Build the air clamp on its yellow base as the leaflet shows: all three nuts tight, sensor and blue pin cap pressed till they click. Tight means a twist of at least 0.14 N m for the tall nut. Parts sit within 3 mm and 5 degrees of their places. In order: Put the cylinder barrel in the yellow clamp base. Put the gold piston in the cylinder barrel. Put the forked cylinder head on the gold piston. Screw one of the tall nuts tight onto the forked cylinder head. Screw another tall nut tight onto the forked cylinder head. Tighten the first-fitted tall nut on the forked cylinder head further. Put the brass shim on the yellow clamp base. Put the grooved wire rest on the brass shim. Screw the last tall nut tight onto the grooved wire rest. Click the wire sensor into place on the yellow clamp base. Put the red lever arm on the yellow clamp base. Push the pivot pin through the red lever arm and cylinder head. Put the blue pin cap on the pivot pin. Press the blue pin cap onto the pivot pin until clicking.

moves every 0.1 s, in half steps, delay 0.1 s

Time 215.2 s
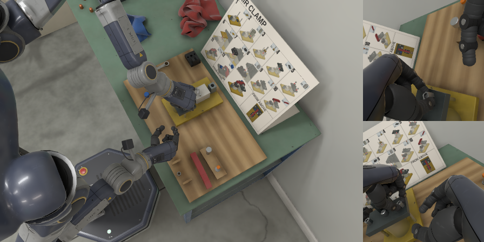C568 R483727332509547588600500490010t515529624i515564625m506543574r490540566l479539559e399700232 L497733354506598520405500531000t518463624i516441625m507455563r490458556l478458551e441634408

hold
Lt499476489i505526488r500499500
Lt499491497i501509497
Lt500501500i500499500r500501500
Lt500502500i500498500r500501500
Lt500503500i500498500
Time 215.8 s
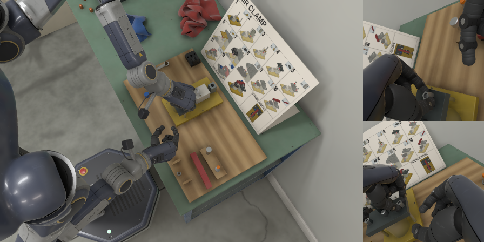C568 R483727331509547588599500490010t515529624i515564625m506543574r490540566l479539559e399700232 L497732354507598520405500532002t518464624i515440626m507455563r490457556l478458550e441634408

Lt500504500i500497500
hold
Lt501504500
Li500500499
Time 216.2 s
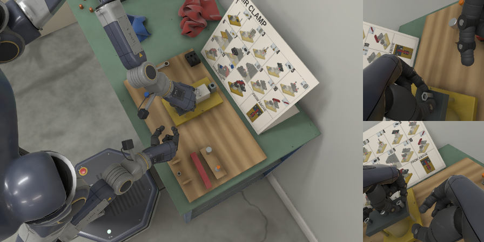C568 R483727331509547588599500490010t515529624i515564625m506543574r490540566l479539559e399700232 L497733353506598520405500532007t518467624i515436626m507455563r490458556l478458550e441634408

hold
Li500501500
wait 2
L498484500t499504501i500499500m500500502r500501502l500501501e501482494
L498468500500498500500t498505501m500503504r500501504l500501503
L497458504498492498500t497502501m500500506l501502506
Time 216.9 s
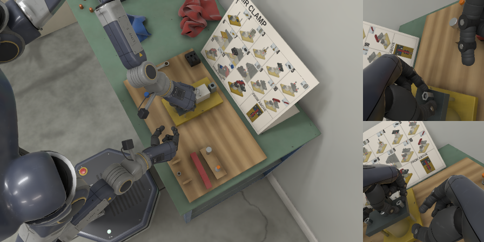C568 R483727331509547588600500490010t515529624i515564625m506543574r490540566l479539559e399700232 L497731353506598520405499532009t518470624i515436625m507455563r491458556l478458551e441633408

L493458507497482496500m500502505r500501506l500501504
L490466513493462493500t498499500m500500507e491496511
L487474521489446489500t499499500r499500504l500500502e497512506
L485482522488438486500m499499504r499500502e501522504
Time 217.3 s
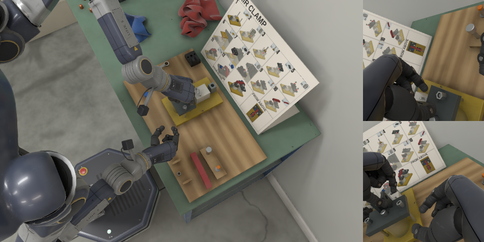C568 R483727331509547588600500490010t515529624i515564625m506543574r490540566l479539559e399700232 L496723355506598518401503516011t516472625i515435625m507457569r491460563l478460556e439629409

L487486521488434486500r500500502e508528499
L487492521488434486500m500500501r500500502l500500502e513532494
L485494520488434486500m500500501e516532488
L486496518488434486500e516534488
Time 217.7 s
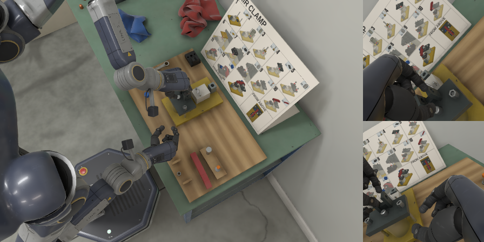C568 R483727331509547588600500490010t515529624i515564625m506543574r490540566l479539559e399700232 L494720360509599511407513466011t515471625i516435625m506457573r490460565l478460558e440634410

L486496518488434486500e513538490
L485498520488434486500l501501501e511538489
L485500520488432486500e511534489
L485502520488434486500e510536487
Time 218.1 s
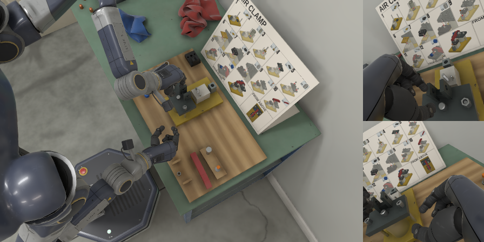C568 R483727331509547588599500490010t515529624i515564625m506543574r490540566l479539559e399701232 L491719364515599507437515424011t515471625i516435625m506457574r490460566l478460559e443642407

L485504520488434486500e505538493
L486506518487434488500e503538494
L486506518487434488500e501540494
L487510519488438486500e496538499
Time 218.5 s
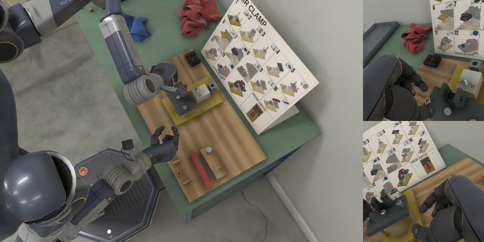C568 R483727331509547588599500490010t515529624i515564625m506543574r490540566l479539559e399700232 L488720369521597506484510402011t515471625i516435625m506457574r490460566l479461560e444650406

L487514519489444489500e494534501
L488518515491458491500
L491518509495476493500
L495510505498490498500
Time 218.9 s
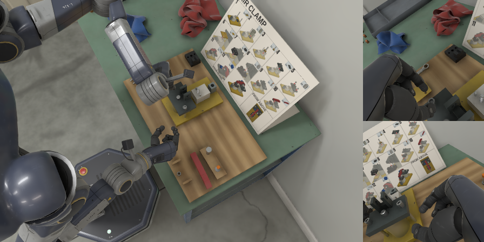C568 R483727331509547588599500490010t515529624i515564625m506543574r490540566l479539559e399700232 L486723373527596508526501404011t515471625i516435625m506457574r490460566l479461560e443658406

hold
L498500500500500500500
hold
L498502500t500498500i500501500
L498514498t500499500
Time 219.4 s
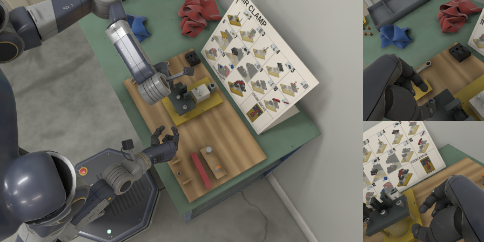C568 R483727331509547588599500490010t515529624i515564625m506543574r490540566l479539559e399700232 L486725374527596508531500405011t515471625i516435625m506457574r490460566l479461560e442660406

L498530498
L498536500
L498530500500498498500
L496518497e503504494
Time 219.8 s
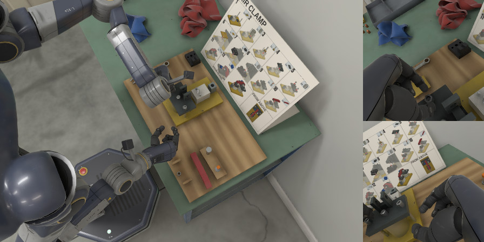C568 R483727331509547588599500490010t515529624i515564625m506543574r490540566l479539559e399700232 L486730374527596508531500405009t515470625i516436625m506457574r490460566l479461560e442663405

hold
L498500500
Lt499501500
Lt499496500i500504500
L498500502t499495500i500505500
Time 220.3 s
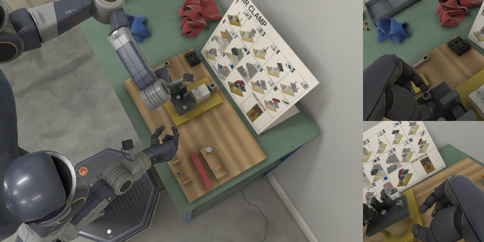C568 R483727331509547588599500490010t515529624i515564625m506543574r490540566l479539559e399700232 L486733373528596509532499405009t516470624i516436625m506457574r490460566l479461560e442663404

Li500505500
Lt500495500i501505500
L498500502502502500500t500495500i500501500
L496500501502512500500t500494500
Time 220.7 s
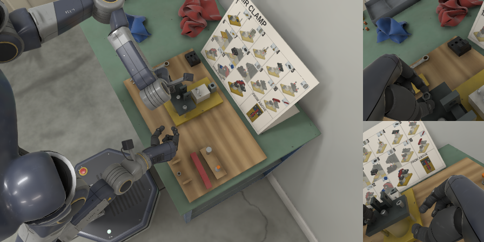C568 R483727331509547588599500490010t515529624i515564625m506543574r490540566l479539559e399700232 L486732374528596509532499405003t515466625i516440626m506457574r490460566l479461560e442663405

L496502501500522500500t500494498i501507498r500500499
L497502504500526500500t500489496i502514496m500500497r500500497l500500498
L497502504500526500500t500484493i503519493l501500497
L498500502500518500500i503517494m500500497r500500497
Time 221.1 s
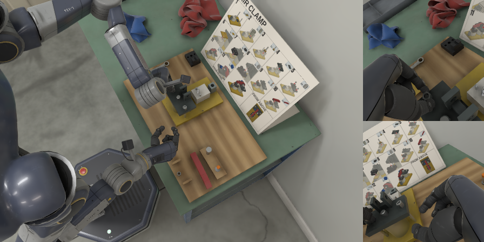C568 R483727331509547588599500490010t515529624i515564625m506543574r490540566l479539559e399700232 L486732374529596505518500402001t516465625i516441626m506457574r490460565l479461559e441662407

L498500500t499482494i503517494m500500497r500500497l501499497
Lt499484495i503515495m500500497r500500497
Lt499483494i503516494m500500497r500500497l500500498
L498500500500502500500t499479492i503520492m500500497r500500497l500500498
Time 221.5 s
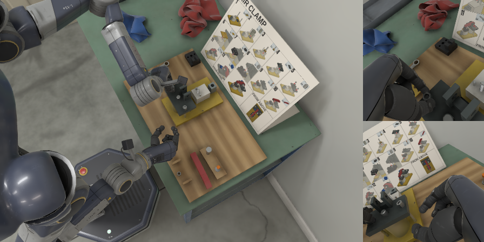C568 R483727331509547588600500490010t515529624i515564625m506543574r490540566l479539559e399700232 L486733374529596503511500401001t517465625i516442626m506456569r490460562l479460555e440661409

L498500502500514500500t501469485i505531484m500500497l500500498
L497500504500524500500t502464482i507535480m500500497r500499498l500499498e492480515
L498500502500518500500m500500497r500499498l500499498
L498498502
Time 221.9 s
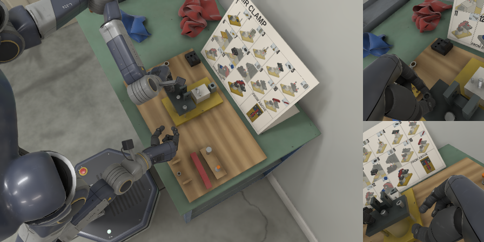C568 R483727331509547588599500490010t515529624i515564625m506543574r490540566l479539559e399700232 L486733374529596500501500400000t518464625i516443626m506456566r490460559l479460553e439659410

Lt499464481m500499498r500499498l500499499
Lt499466483i506531483m500499498l500499499
L498498500500502500500t498474489i505524489m500499498r500499498l500499498
L498498502500514500500t496480493i503519493m500499498
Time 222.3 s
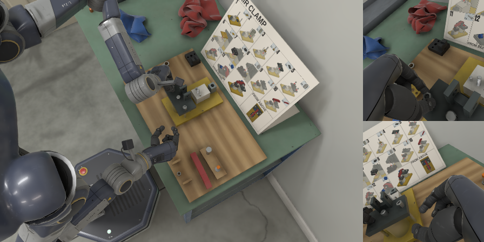C568 R483727331509547588599500490010t515529624i515564625m506543574r490540566l479539559e399700232 L486733374529596499499500400000t518464625i516443625m506455563r490459557l478459551e439658411

L499500504500524500500t497476490i504522490r499499499
L497500504500518500500t497478491i504521491r499498500
Lt498475490i504522490l500500501
Lt498472488i505526488m500501501
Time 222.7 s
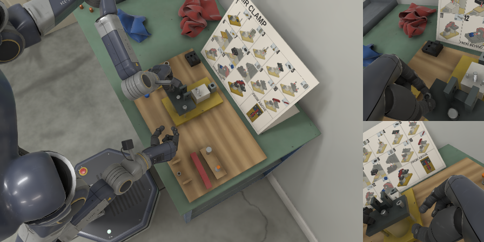C568 R483727331509547588600500490010t515529624i515564625m506543574r490540566l479539559e399700232 L486733374529596496487500401002t517465625i516443626m506454562r490458555l478458550e437657413

Lt498468486i505529486
L498500500500502500500t500464482i506533482
L498500502500514500500t500462481i507534480
L498500502500524500500t500463481
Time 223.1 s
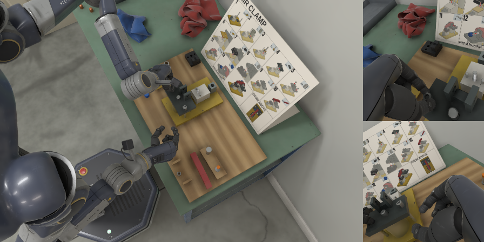C568 R483727331509547588599500490010t515529624i515564625m506543574r490540566l479539559e399700232 L486733374529596496486500401001t517465625i516443626m506455562r490457556l478458551e437656413

L498500502500518498500t499463481e493484509
hold
hold
hold
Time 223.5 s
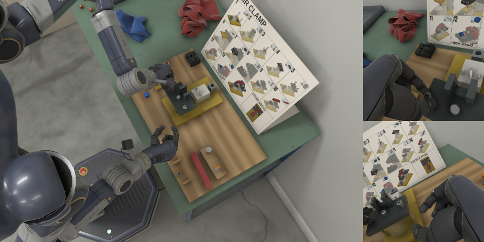C568 R483727331509547588600500490010t515529624i515564625m506543574r490540566l479539559e399700232 L486733374529596493475500403001t518465625i516444625m506455562r490457556l478458551e435654415

L500498502498514500500
L500498502498526500500
L498498502500520500500
hold
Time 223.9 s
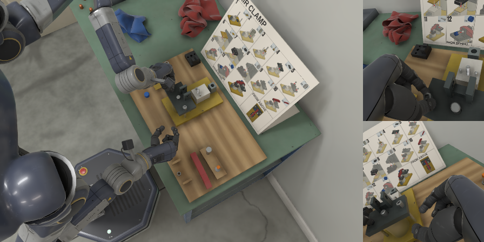C568 R483727331509547588600500490010t515529624i515564625m506543574r490540566l479539559e399700232 L486733374528596489466499406001t518465625i516444625m506455562r490457556l478458551e433652418

hold
L498498502500510500500t498463481
L498500502500520500500
L498500502500522500500e486480514
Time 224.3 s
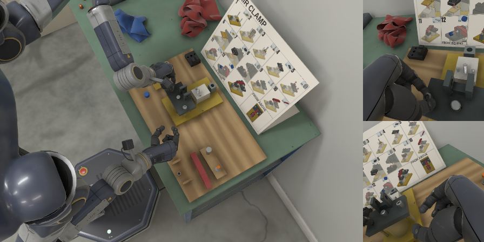C568 R483727331509547588599500490010t515529624i515564625m506543574r490540566l479539559e399700232 L486733374527596488460500408001t518465625i516444625m506455562r490457556l478458551e432651419

L498500502500522500500
L498500502500514500500
hold
hold
